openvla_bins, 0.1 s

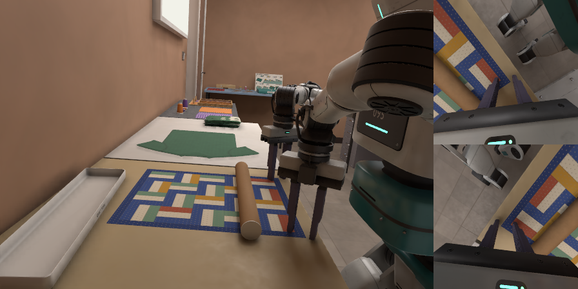R 198 103 986, -6 96 26, -90 6 -44, 38. L 189 188 664, -7 96 26, 87 18 -46, 38. Base. Camera 353, 6 -96 -26

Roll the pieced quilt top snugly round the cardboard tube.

125 129 126 128 128 128 0 125 128 130 128 128 128 0 128 128 128
